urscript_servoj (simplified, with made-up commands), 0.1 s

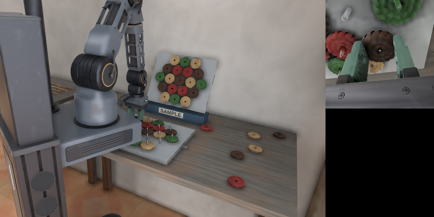R joints -27 30 140 0 9 4, 311 125 59, 1 0 -100, -39 92 0, 38. Torso joints 556. Base. Camera -283 -742 524, 61 70 -37, 77 -64 6
servoj([-0.4637, 0.5298, 2.4467, -0.0032, 0.1601, 0.0654])
rq_move(151)
set_torso([0.556])
set_base([0.000, 0.000, 0.0000])

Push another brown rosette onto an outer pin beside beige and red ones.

servoj([-0.4614, 0.6145, 2.4250, 0.0016, 0.1000, 0.0580])
set_base([0.000, 0.000, 0.0002])
